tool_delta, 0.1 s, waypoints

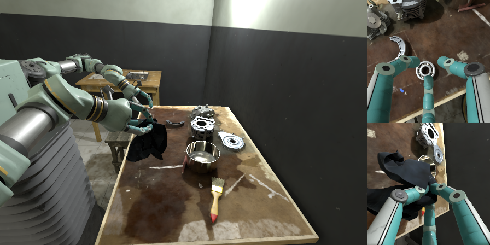R -102 275 449, 59 56 58, 81 -42 -42, 2, tips 0 -8 148, 7 6 149, -8 7 148. L -178 405 815, 70 69 -17, 1 -25 -97, 35, tips 0 26 147, 22 -13 147, -22 -13 147. Camera 556, 3 51 86, 100 -5 0

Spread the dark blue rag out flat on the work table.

R500499500501498500526t500525484i471481476m529481476 L500500501500500500499t500500500i500500500m500500500
